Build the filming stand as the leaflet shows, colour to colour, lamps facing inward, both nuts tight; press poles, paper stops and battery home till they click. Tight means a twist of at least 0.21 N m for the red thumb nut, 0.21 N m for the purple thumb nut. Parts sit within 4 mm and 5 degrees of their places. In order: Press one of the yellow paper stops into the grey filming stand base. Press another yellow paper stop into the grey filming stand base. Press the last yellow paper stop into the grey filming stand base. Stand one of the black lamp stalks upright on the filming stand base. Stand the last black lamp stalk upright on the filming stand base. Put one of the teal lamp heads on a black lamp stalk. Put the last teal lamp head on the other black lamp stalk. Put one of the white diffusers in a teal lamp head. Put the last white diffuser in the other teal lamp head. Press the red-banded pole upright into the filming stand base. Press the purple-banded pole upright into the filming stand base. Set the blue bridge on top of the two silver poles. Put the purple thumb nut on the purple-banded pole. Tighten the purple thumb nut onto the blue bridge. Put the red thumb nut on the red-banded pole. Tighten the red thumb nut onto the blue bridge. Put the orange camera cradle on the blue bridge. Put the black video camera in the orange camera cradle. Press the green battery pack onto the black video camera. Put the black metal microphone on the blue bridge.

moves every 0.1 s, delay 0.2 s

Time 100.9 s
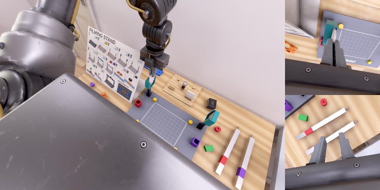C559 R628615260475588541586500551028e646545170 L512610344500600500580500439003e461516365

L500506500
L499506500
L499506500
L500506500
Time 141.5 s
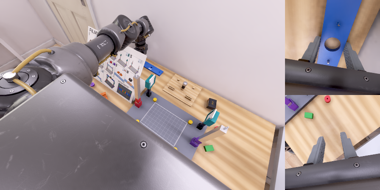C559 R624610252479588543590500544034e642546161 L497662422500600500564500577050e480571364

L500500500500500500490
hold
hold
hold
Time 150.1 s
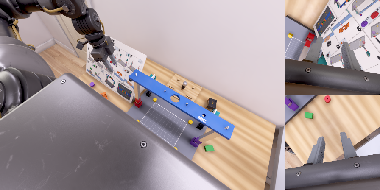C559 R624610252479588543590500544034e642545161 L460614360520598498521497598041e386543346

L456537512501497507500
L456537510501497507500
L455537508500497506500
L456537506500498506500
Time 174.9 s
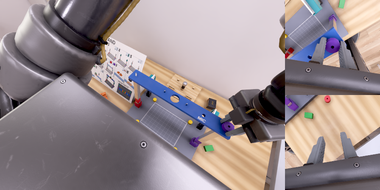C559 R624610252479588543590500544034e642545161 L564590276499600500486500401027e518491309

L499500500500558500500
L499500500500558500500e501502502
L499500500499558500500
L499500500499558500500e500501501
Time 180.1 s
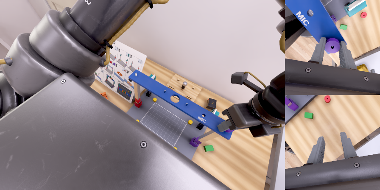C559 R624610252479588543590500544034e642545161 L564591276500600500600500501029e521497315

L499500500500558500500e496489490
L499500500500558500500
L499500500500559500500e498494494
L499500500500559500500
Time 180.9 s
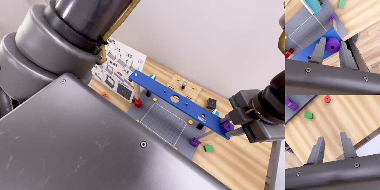C559 R624611252479588543590500544034e642545161 L564591276500600500496500400029e518490309

L499500500499559500500
L499500500499559501500e501502502
L499500500500559501500e501501501
L499500500500558500500
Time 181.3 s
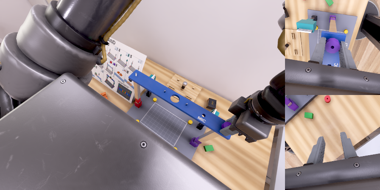C559 R624611252479588543590500544034e642545161 L564591276500600500418500443029e518491309

L499500501499558500500e500501501
L499500500499558501500
L499500501500557501500e501504503
L499500501500548500500
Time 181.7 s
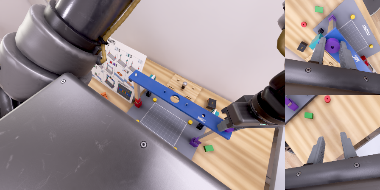C559 R624611252479588543590500544034e642545161 L564591276500600500402500520029e518491310

L499500501500534500500
L499500500500519500500
hold
hold
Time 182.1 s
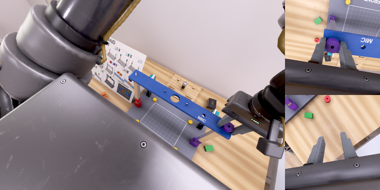C559 R624610252479588543590500544034e642545161 L564591276500600500427500569029e518491310

hold
L499500500500489500510
L499500500500476500500
L500500501500460500500
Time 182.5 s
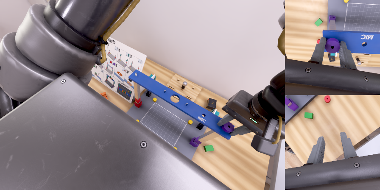C559 R624610252479588543590500544034e642545161 L564591276500600500431500573029e518491309

L500500500500449500500
L500500500500443500500
L500500500500442500500
L500500500500441500500
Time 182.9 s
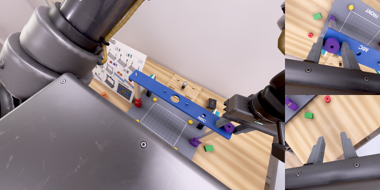C559 R624610252479588543590500544034e642545161 L564591276499600500403499523039e520494313

L500500500500442500500
L500500500501442500500
L500500500501442500500
L500500499500442500500
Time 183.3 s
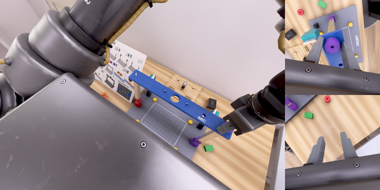C559 R624610252479588543590500544034e642545161 L564591276500600500417499444039e521499316

L499500500500441500500
L499500500500442500500e503508504
L500500500501442500500e500498498
L500500500501442500500
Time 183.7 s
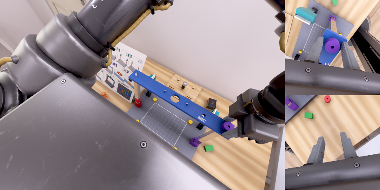C559 R624610252479588543590500544034e642545161 L564591276499600500484500401039e523504319

L500500500500442500500e500500500
L500500500500442500500e499497499
L499500501500442500500
L499500500500442500500e500499499
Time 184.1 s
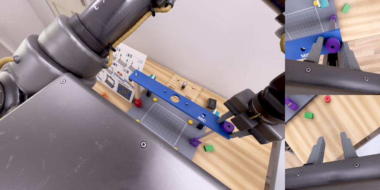C559 R624610252479588543590500544034e642545161 L564591276500600500560500420039e523503318

L500500500500442500500e500498498
L500500500501442500500
L500500499500442500500e500499499
L500500500500442500500
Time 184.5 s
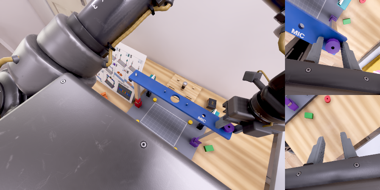C559 R624611252479588543590500544034e642545161 L564591276500600500599500490039e523503318

L499499501500441500500e500502501
L499500500500442500500e499499499
L499500500500444500500
L500500500500454500500e501502500
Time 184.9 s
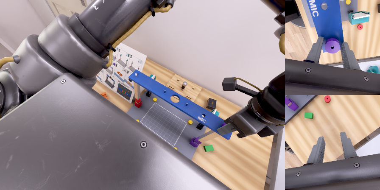C559 R624610252479588543590500544034e642545161 L564591276500600500576500565039e523503318

L500499500500467500486
L500500501500492500500
L500500500500516500500
L499500500500539500500
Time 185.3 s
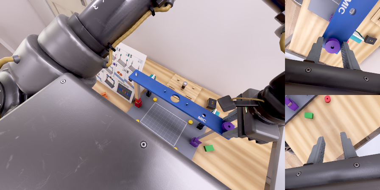C559 R624610252479588543590500544034e642545161 L564591276500600500528500596039e523504319

L499500500500551500500
L500500500500557500500e496488493
L499500500500559500496
L499500500500559500500
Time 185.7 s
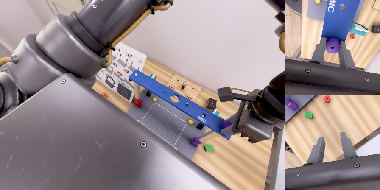C559 R624610252479588543590500544034e642545161 L564591276500600500567500574027e522502318

L499500500500559501500
L499500500500558501500e497488491
L499500500500558500500
L499500500500558500500
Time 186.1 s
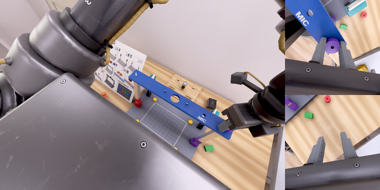C559 R624610252479588543590500544034e642544161 L564591276500600500600500491027e520496314

L499500500500559500500e496489490
L499500500499559500500
L499500500499558501500
L499500500500557500500e499498497
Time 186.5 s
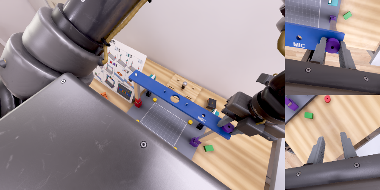C559 R624611252479588543590500544034e642545161 L564591276500600500570500429027e519493311

L499500500500558500500
L499500501499558500500e500501502
L499500500499558500500
L499500500500559500500e501502502
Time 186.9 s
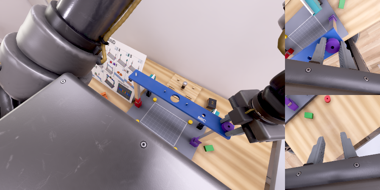C559 R624610252479588543590500544034e642545161 L564591276500600500496500400027e518491309

L499500500500559500500
L499500501499558501500e501503503
L499500500499558500500e501503503
L499500500500559500500
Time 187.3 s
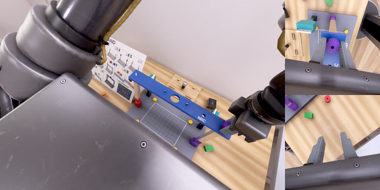C559 R624610252479588543590500544034e642545161 L564591276500600500424500435027e518491309

L499500500500559500500e501501501
L499500501500558500500
L499500501499556501500e501504504
L499500500500500500500e500500500
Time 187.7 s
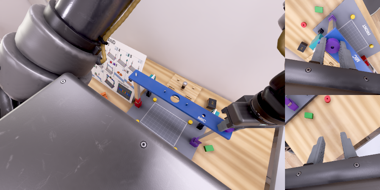C559 R624610252479588543590500544034e642545161 L564591276500600500401500510027e519491309

hold
hold
hold
hold
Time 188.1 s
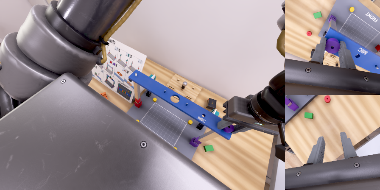C559 R624611252479588543590500544034e642545161 L564591276500600500405500531027e519491309

L499500501500499500490
hold
L499500500500501500500
L499500500500504500500
L499500501500508500500
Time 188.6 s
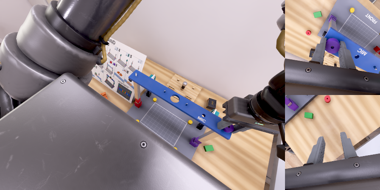C559 R624611252479588543590500544034e642545161 L564591276500600500405500530027e519491310

L499500501500510500500
L499500500500511500500
L499500500500509500500
L499500501500506500500
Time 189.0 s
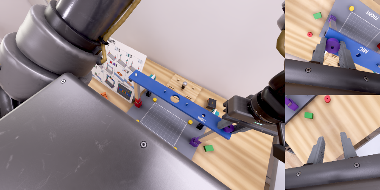C559 R624611252479588543590500544034e642545161 L564591276500600500408500539027e518491309

L499500501500504500500
L499500500500504500500
L499500500500505500500e501502502
L499500501500505500500e501503503
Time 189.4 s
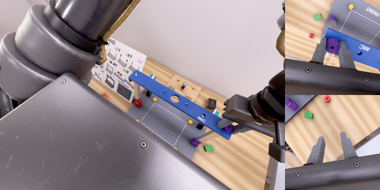C559 R624611252479588543590500544034e642545161 L564591276500600500411500546027e518490309

L499500501500504500500e501503503
L499500500500504500500e501502502
L499500500500505500500e501501501
L499500500500505500500e500501501
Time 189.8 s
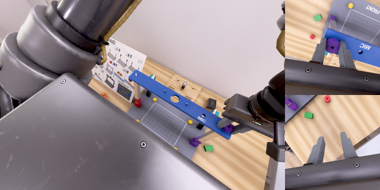C559 R624611252479588543590500544034e642545161 L564591276500600500413500550027e519492310

L499500500500505500500e500501501
L499500501500504500500e500501501
L499500501500504500500e500500501
L499500500500505500500
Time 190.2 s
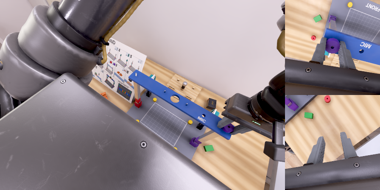C559 R624611252479588543590500544034e642545161 L564591276500600500416500554027e519492310

L499500500500505500500
L499500500500505500500
L499500500500505500500
L499500500500505500500
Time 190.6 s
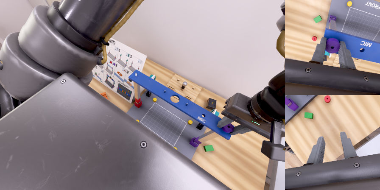C559 R624611252479588543590500544034e642545161 L564591276500600500418500558027e519492310

L499500501500505500500
L499500501500505500500
L499500500500505500500
L499500500500505500500
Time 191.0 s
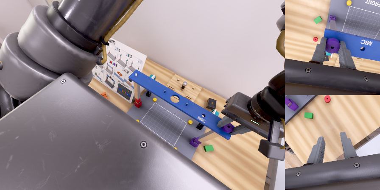C559 R624611252479588543590500544034e642545161 L564591276500600500421500562027e519492310

L499500500500505500500
L499500500500499500500
hold
hold
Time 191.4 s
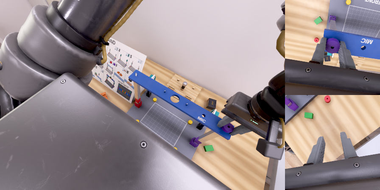C559 R624611252479588543590500544034e642545161 L564591276500600500423500564027e519492310

L499500500500498500500
hold
R498501503499499500507 L499500500500498500515
R495504508498498499500
R490509515496496498500 L499495501
R486515523494494496500 L500488501
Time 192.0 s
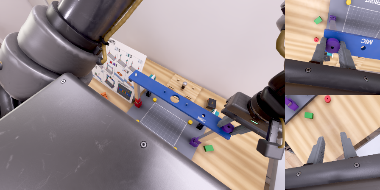C559 R623611254478588542589500546041e643544164 L564591276500600500422500563041e519492310

R483520530492492495500 L497484504500499500500
R480525535491490494500 L491484510500497500500
R478528538491490494500 L481488520500494500500
R478530539491489493500e501500584 L471492530500491500500
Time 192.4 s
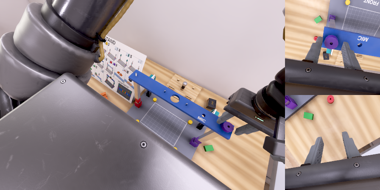C559 R617618263480593532585500553041e648542179 L563587277500600500422500562042e517489310

R478532539491489492500e493502586 L463495537500489500500
R479532538491489492500 L459496541500488500500
R480534535491489492500 L457498542500488500500
R482537532492489491500 L457498542500488501500
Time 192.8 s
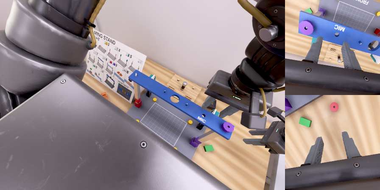C559 R609631278485598517575500566041e649542213 L551583289500600500414500551042e507486321

R485537527493490491500 L458499542500488501500e454498532
R489533520495492493500 L459499541500488501500e452498528
R494528512496494495500 L458499542500487500500e449500526
R498519505497496496500 L458499541500487500500
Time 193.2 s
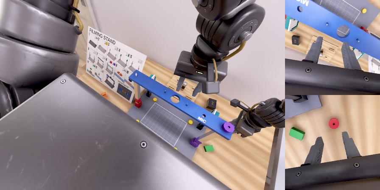C559 R602645291495600504565500576041e640548242 L534583306500600500407500536042e489485335

R500511501 L458499541501488500500
R500505500500499499500 L458500542500488501500
R500501500 L458500542500488501500e446509514
L458500542500487501500e446509510
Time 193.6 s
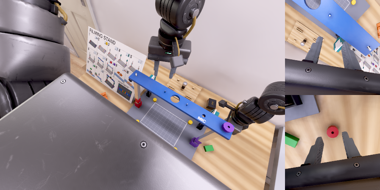C559 R601653293500600500561501579041e634553252 L517583323501600500402501519042e467486346

L459499542501488500500
L458499542501488500500
L458500542501488501500
L458501542501488501500e455515500
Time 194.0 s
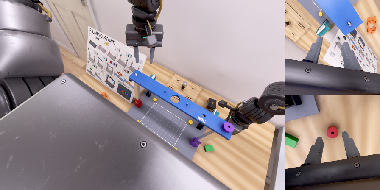C559 R601653293500600500561500579041e634554252 L500583340500600500400500502042e445491352

L463500539501489501500e462513498
L468500534501490500500e469512498
L476500526501492500500
L483501518501495501500
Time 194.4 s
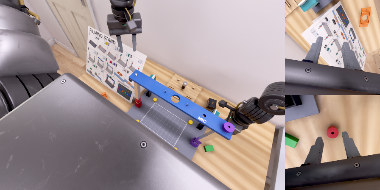C559 R601653293500600500561500579041e634553252 L483583358500600500401500484042e423499352

L491501510500497501500
L497500504
L500499501
L500499500
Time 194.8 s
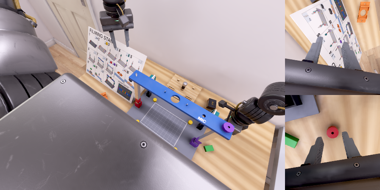C559 R601653293500600500561500579041e634554252 L478584363500600499402500479042e419501352

hold
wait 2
L501500499
hold
hold
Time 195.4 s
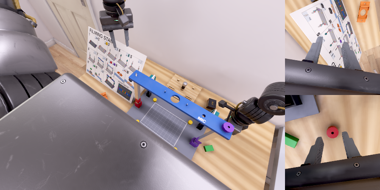C559 R601653293500600500561500579041e634554252 L478584363500600500402500479042e419501352

hold
R500506500
R500513500
R500519499
R500521499
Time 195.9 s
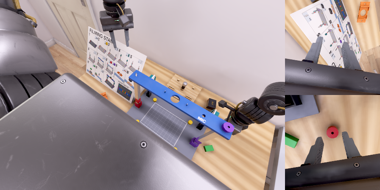C559 R601653293500600500561500579041e634554252 L478584363500600500402500479042e419501352

R500518499
R500513500500500500460
hold
hold
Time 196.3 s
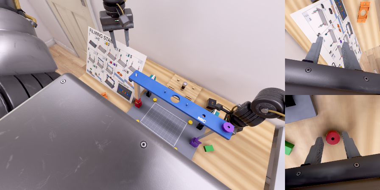C559 R601661293500600500561500579041e633560252 L478584363500600500402500479042e419501352

hold
hold
hold
hold
R500493500
